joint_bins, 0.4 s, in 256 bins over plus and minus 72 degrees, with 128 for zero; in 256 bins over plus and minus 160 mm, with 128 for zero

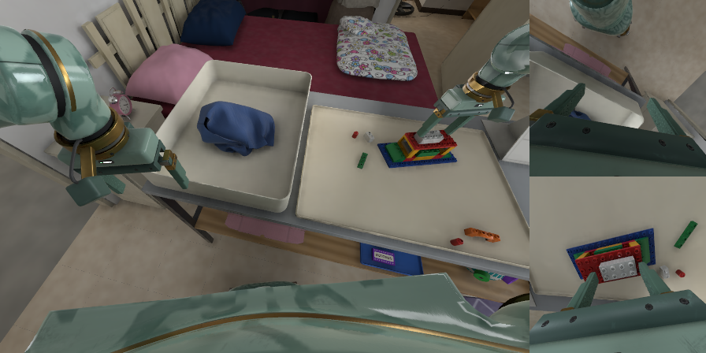R joints -47 119 31 78 133 -76 24, 512 -519 114, 1 -1 -100, -2 100 -1, 73. L joints 96 53 -76 138 137 -123 127, 358 192 195, 0 0 -100, 0 100 0, 110. Torso joints 253. Base. Camera 170 -6 511, 51 -4 -86, -8 -100 0

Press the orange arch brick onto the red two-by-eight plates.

166 94 115 157 111 101 157 184 128 128 128 128 128 128 128 255 128 128 128 128
